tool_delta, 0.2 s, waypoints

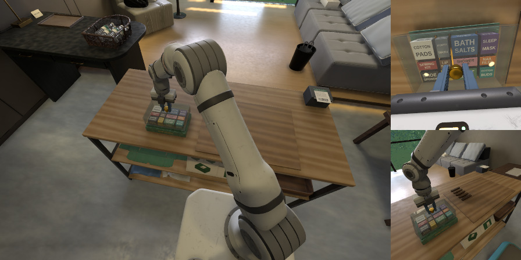R -149 643 583, 0 100 -1, 98 0 -20, 25. Base. Camera 769, 0 82 57, 100 0 0

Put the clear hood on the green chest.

R499500503500500500488 B500500500
